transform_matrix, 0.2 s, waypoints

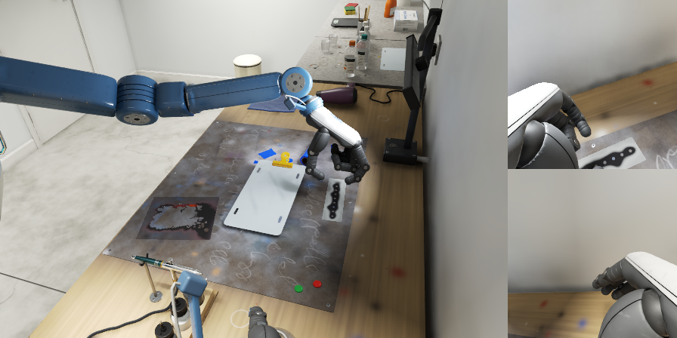R 574 -543 165, 54 58 -61, 69 -72 -9, 136, tips 21 -15 175, 30 148 177, 6 149 178, -18 150 173, -40 147 146. L 900 -161 62, -25 -26 -93, -74 67 1, 31, tips 22 -30 158, 23 -103 159, 9 -62 106, -15 -57 94, -31 -55 85. Camera 391 -801 687, 33 74 -58, 90 -44 -6
right matrix: 0.489 0.686 0.539 0.574 0.369 -0.722 0.585 -0.543 0.790 -0.087 -0.606 0.165; gripper: 0.136; thumb: 0.021 -0.015 0.175; index: 0.030 0.148 0.177; middle: 0.006 0.149 0.178; ring: -0.018 0.150 0.173; little: -0.040 0.147 0.146
left matrix: -0.620 -0.745 -0.247 0.900 -0.699 0.667 -0.258 -0.161 0.357 0.012 -0.934 0.062; gripper: 0.031; thumb: 0.022 -0.030 0.158; index: 0.023 -0.103 0.159; middle: 0.009 -0.062 0.106; ring: -0.015 -0.057 0.094; little: -0.031 -0.055 0.085

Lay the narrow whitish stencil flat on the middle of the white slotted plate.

right matrix: 0.487 0.687 0.540 0.573 0.370 -0.722 0.585 -0.542 0.791 -0.085 -0.606 0.166
left matrix: -0.620 -0.750 -0.229 0.902 -0.704 0.661 -0.260 -0.167 0.347 0.000 -0.938 0.048; thumb: 0.023 -0.030 0.157; little: -0.030 -0.056 0.084
